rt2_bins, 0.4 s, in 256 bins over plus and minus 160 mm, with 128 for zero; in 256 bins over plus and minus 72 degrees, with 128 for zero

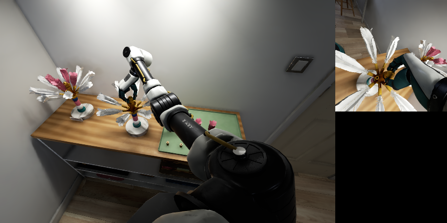R 591 -330 1057, -2 0 -100, 32 95 0, 21, tips 15 28 124, 24 64 126, 6 64 125, -10 43 56, -22 42 51. Base. Head -46 46. Camera 49 -62 1552, 48 -50 -72, -72 -70 0

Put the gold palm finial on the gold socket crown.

0 128 128 128 128 128 80 239 128 128 128 128 128 128 128 128 128 128 128 128 128 128 128 128 128 128 128 128
